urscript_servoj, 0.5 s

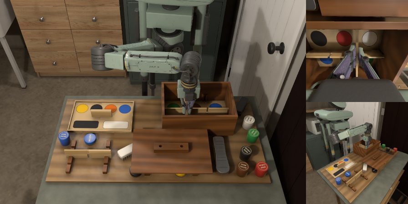R joints 48 106 -67 127 117 -98 76, 545 118 95, 0 0 -100, 15 -99 0, 5. Torso joints 567. Base. Camera 1466 131 1097, -68 -11 -72, -15 99 -1
servoj([0.8306, 1.8468, -1.1685, 2.2186, 2.0401, -1.7093, 1.3281])
rq_move(245)
set_torso([0.567])
set_base([0.000, 0.000, 0.0000])

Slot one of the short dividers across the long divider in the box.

servoj([0.8387, 1.8281, -1.1858, 2.2411, 2.0127, -1.6897, 1.3318])
rq_move(255)
